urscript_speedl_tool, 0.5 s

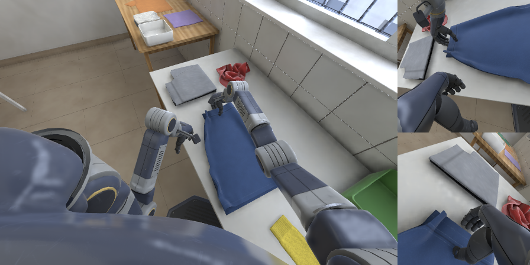R 99 632 523, 5 99 -10, -44 11 89, 47, tips 15 16 124, 21 78 125, 4 77 126, -12 78 122, -28 80 109. L -65 564 281, -12 97 -22, -45 -25 -85, 73, tips 15 -3 125, 21 -90 125, 4 -91 125, -13 -91 122, -28 -92 108. Base. Head 17 59. Camera 1430, 0 86 51, 100 0 0

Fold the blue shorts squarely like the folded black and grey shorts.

speedl(in_tool([0.000, 0.001, 0.007, 0.00, 0.00, 0.00]), a=5) # right
rq_move(130) # right
set_thumb([0.002, 0.002, 0.000]) # right
set_index([0.000, 0.000, 0.000]) # right
set_middle([0.000, 0.004, -0.001]) # right
set_ring([0.000, 0.000, 0.000]) # right
set_little([0.000, 0.000, 0.000]) # right
speedl(in_tool([0.000, 0.001, 0.000, 0.00, 0.00, 0.00]), a=5) # left
rq_move(62) # left
set_thumb([0.000, 0.000, 0.000]) # left
set_index([0.000, 0.000, 0.000]) # left
set_middle([0.000, 0.000, 0.000]) # left
set_ring([0.000, 0.000, 0.000]) # left
set_little([0.000, 0.000, 0.000]) # left
set_base([0.000, 0.000, 0.000])
set_head([0.00, 0.00])
